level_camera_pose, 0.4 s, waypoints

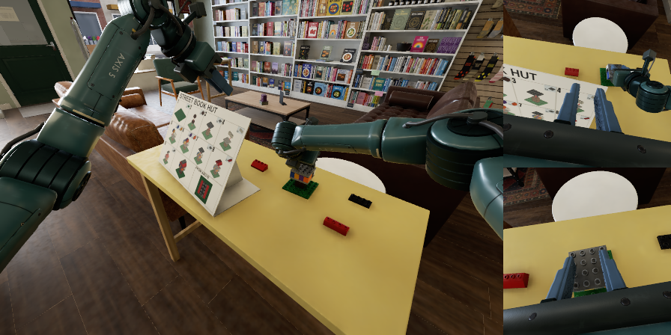R 171 348 563, 43 69 59, 81 -2 -58, 35. L -69 111 524, 51 71 49, 68 1 -73, 22. Base. Camera 453, 0 55 84, 100 0 0
R543587391543569559581498442035 L483528381551571549568501427022 B500500500

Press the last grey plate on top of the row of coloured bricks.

R543587391543569559581499442000
